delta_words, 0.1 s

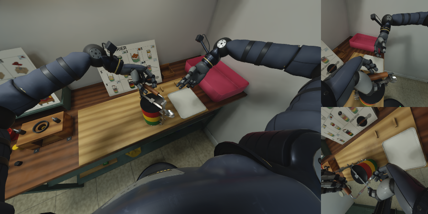R 98 363 378, -72 22 -65, -9 91 40, 29, tips 15 25 125, 24 69 125, 7 68 125, -10 40 66, -22 39 59. L -48 341 330, 51 71 -49, -65 -6 -76, 34, tips 15 -23 124, 25 -72 125, 5 -73 125, -10 -41 59, -22 -40 54. Head -19 56. Camera 618, 0 83 56, 100 0 0

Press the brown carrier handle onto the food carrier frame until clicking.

R right 0 close 1t500500500i500499500m500500500r500500500l500500500 L up 2 tipaway 0 open 5t500504501i499498500m501499500r500501505l501500503
